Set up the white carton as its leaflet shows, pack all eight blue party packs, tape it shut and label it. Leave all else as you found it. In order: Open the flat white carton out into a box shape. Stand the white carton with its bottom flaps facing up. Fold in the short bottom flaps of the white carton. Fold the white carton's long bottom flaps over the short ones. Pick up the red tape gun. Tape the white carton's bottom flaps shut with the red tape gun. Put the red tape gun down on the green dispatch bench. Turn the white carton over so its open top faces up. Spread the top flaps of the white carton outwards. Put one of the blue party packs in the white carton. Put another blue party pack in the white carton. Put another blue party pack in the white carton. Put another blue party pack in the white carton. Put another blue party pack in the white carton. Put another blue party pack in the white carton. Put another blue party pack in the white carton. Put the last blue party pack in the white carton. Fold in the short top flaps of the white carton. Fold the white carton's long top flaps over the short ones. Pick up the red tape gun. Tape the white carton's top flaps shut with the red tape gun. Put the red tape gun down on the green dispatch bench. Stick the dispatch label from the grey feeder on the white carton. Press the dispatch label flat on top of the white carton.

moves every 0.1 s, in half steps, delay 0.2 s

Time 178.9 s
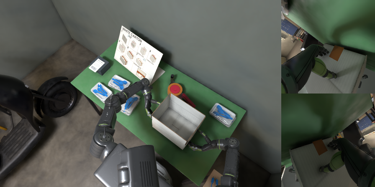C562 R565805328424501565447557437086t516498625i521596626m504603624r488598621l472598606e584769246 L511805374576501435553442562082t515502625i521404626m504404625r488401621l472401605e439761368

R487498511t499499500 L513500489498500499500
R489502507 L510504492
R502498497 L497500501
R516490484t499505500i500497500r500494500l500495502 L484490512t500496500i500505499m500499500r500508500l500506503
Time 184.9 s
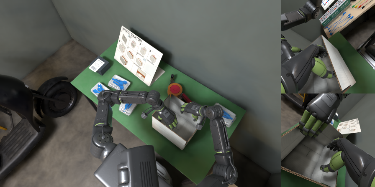C562 R555774354501600501423500564072t515503624i521590626m504590625r488591621l473592608e583752271 L517775341500600500423500564071t515497625i521410625m504410625r488409621l472407608e431750373

R551512555508502493500l495501500 L464516454
R544530547508502493500 L466528455
R539542541510502492500 L469538459
R532554533508502491500m498501500r499500500l501500500 L473548468i503500501
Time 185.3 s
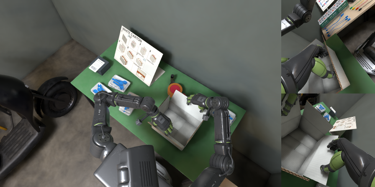C562 R566775368504600505422500563072t515503624i521590626m504590625r490591621l473592608e578746281 L510777333501600500423501563071t515496625i518410625m504410625r488409621l472407608e425751372

R525558524507502492500l501500500 L478552473i504500501
R517556515506502494500 L484556479
R509546505506502494500 L490550485i504501501
R497512494e508510486 L501512498i504501500
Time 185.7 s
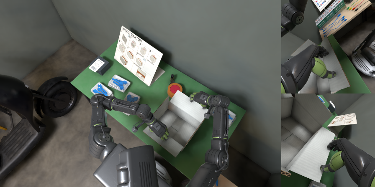C562 R572785376508599511422500563072t515503624i521590626m505590625r487590621l473593608e574745286 L505785326501600500423501563072t515496624i519409625m504410625r488409621l472407608e419754369

R485474482 L512468512501500503500i501501500
R476438470 L524428526i499500500
R469418461 L533402535i498501500e547454530
R467404458500500500500 L537388545i498501500
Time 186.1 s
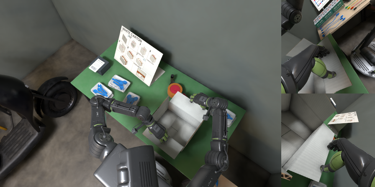C562 R573788376511599513423500564072t515503624i521590625m504591625r487590621l473592608e575748283 L505787326500600500423501564072t515497624i524410626m504410625r488409621l472407608e419755368

R463400453m501499500 L540392551
R455414439 L547424569i499500500
R449434424 L549466582
R447470416498498503500 L536520565
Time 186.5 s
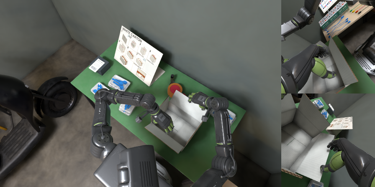C562 R566769368512598514423500564072t515503624i521590626m504591625r487590621l473592608e582745277 L512766335500600500423500564071t515497624i522410626m504410625r488409621l472407608e430745374

R451504418495498504500 L521560535
R468540444487500511500 L506568513
R486562476481500517500 L499554502
R499562495482500515500 L498530499
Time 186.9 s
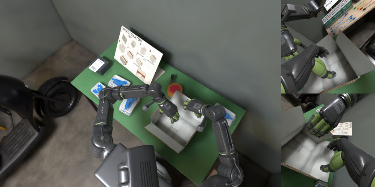C562 R556762351511599513423500564072t515503624i521590626m504590625r487591621l473592608e587748268 L520768349500600499423500564071t515497624i521410626m504410625r488409621l472407608e434746375

R504546498487500511500 L496510502
R520524482 L479498516
R536506466t500496500i500504500m500504500r500504500l499503499 L461494528t500504500i500495500m500495500r500496500l500497499
R545500459500500500500 L453498533
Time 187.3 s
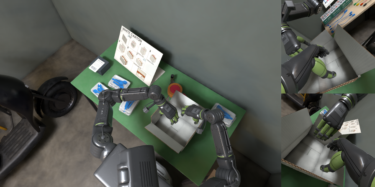C562 R554774348501600501423500564072t515503624i521590626m504590625r487591621l473592608e585753266 L520776350500600500423500564071t515497624i521410626m504410625r488409621l472407608e433749373

R542506460t500494500i500505500m500506500r500505500l500504498 L457508530t500506500i500494500m500494500r500494500l500495498
R538516467t499490500i500506500m500506500r500506500l500505498 L462516529t500510499i500494499m500494500r500494500l500495498
R534524474t499487499 L466526526t501514499m500495500r500494500
R529534478t499481496i500505500m500508500r500507500l499507497 L471536522t501519497i500495500m500493500r500493500l500495497
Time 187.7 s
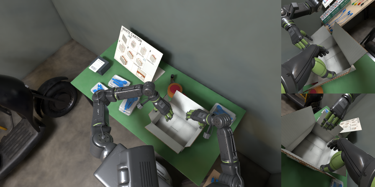C562 R563776340500600500423500564076t516504625i521595626m504595625r487595621l473595607e589755257 L511776357500600500423500564077t514496625i521404626m504405625r488404621l472404606e422748372

R524540479t498480494i500505499m500507500r500507500l499506497 L476540518t502518496i500496500r500496500
R519548483t498476492i500508498m500509499r500509499l500508496 L483546513t502522492i500492498m500491499r500492499l500495497
R513554489t498482493i500504499m500504500r500504500l500503498 L488554509i500496498m500494499r500495499l499493496
R506558494t499481491i500508496m500508497r500508497l501504497e495516485 L495558501t501520490i500490495m500491497r500491497l499490494
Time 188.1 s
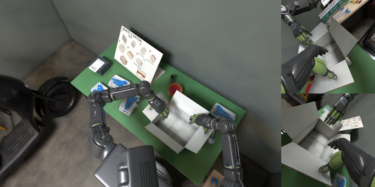C562 R568782336500600500423500564093t516494624i521601625m504603625r487603622l472601604e590757252 L506782361500600500423500564094t515507625i521398625m504398625r488397622l473401605e417749371

R499560497t499487493i500506497l500504497 L499560497t501513492
R496558502t502490494i500505497 L504560493t502511494i500492496
R493550505t502496497i500504497 L507550492l500496497
R495510504t501500499l499503498 L504510493t503500499e502500501
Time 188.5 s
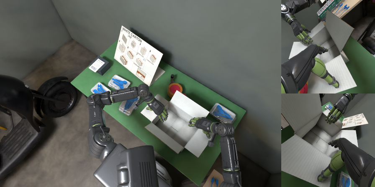C562 R570794335500600500423500564096t514473616i521608623m504611623r487611619l473603603e588761249 L505794362500600500423500564096t516527616i521394624m504389623r487389619l472393601e415752368

R496464500t502503501 L502466497t500498500l499497498
R497422498t501504502 L501422498t501497500i500496497
R497398498t500504502 L500396496t497496501i500496497
R499388497t499504502 L500388496t497496502l500500499
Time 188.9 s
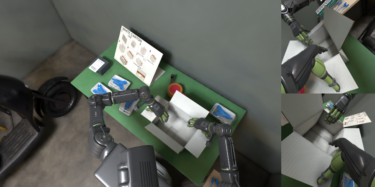C562 R569796336501600499423501564096t515470614i521608623m504613622r487613618l473604602e588762250 L506796362499600500423499564096t518531613i521392623m504387622r487387619l473391599e416753369

R501394498t502505502 L501394498t499494503i500496497
R501416498t503506503i500504497 L501414498t499492505
R500440496t500506503i500494502m500493503r500493503l499495503 L498440499t500495503i501492495m500499498r500498499l500498499
R510466478500508500500t498512506i500486502m500487503r500487503l499490505 L482460510501498498500t502497502
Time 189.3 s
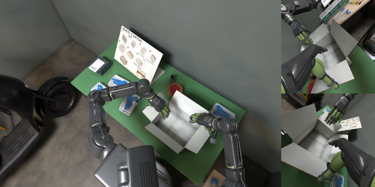C562 R569774336500600500423500564096t515476617i521608623m504613622r487613618l473604602e591753254 L506774362500600500423500564096t515526615i521392623m504387622r487387619l472390598e418745372

R525484454500516500500r500487503l499490505 L464470525503496499500t500499500
R542488427500524500500t499511505i500490500m500490501r500489501l500492503 L443470543504496500500m500499500
R553486408499530502500t500509502i500498499m500488500r500489500l500497501 L426468556504494500500
R562484397499536502500t500509501i500497500m500495500r500495500l500498501 L412484567505492499500i500496497
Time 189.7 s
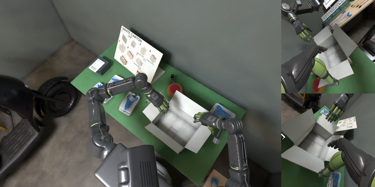C562 R571766332500600500427500568096t515486622i521595626m504602625r487602621l472596607e594750250 L502764365500600501422500563096t516520619i521388622m504386621r487385618l472388597e416741373

R564484394500538500500t500512500m500495500r500495500 L408508571507492500500i500496497e422468471
R562486397500536500500m500497500e502468374 L412538567509492501500i500496497
R554486407499532502500t500498500i500498500m500497500 L421564560509492501500
R542488427499524502500t500510501i500492500m500494500 L431584555507492500500
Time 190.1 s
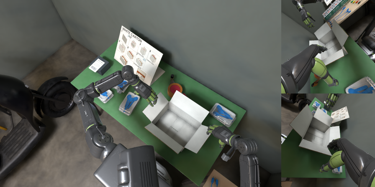C562 R584763311500600500447500584079t515499625i521591626m504593625r487593622l472593608e597748225 L484762379501600505419497559096t515520618i521388622m504386621r487385618l472388597e400735368

R528494452500516500500t500506500i500499500m500499500 L440594548507492500500
R516496477498508499500t500518499i500495500m500497500 L445594542507494500500
R505496491t501523497i500492500m500496500 L451586536506494501500
R499498497500500500500t500494499i500503500m500502500 L461564528504496500500
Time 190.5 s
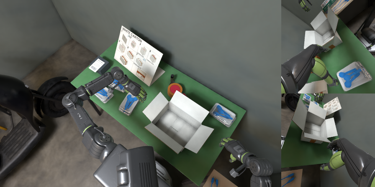C562 R594761295500600501463499593065t515507626i521586626m504588625r487591622l472592608e595741205 L469778391501599511416495554096t515520618i521388622m504386621r487385618l472388597e389732361

L474542517504498500500
L484520507
hold
hold
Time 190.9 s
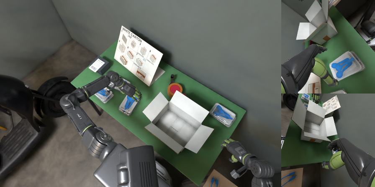C562 R594760294500600500464500593066t515508624i521588626m504589625r487591622l472592608e595740204 L461794398500599514414493551096t515520618i521388622m504386621r487385618l472388597e386732359

hold
Rt500499500
hold
R500498500 L501498498
hold
